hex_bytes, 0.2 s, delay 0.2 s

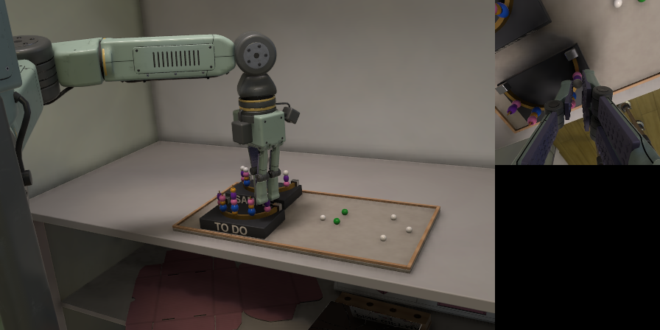R 1 351 901, 0 100 0, 58 1 -81, 10. Base. Camera 431, -3 32 95, 100 8 0

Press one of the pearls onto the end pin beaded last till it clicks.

80080082A800800800F3B800800800
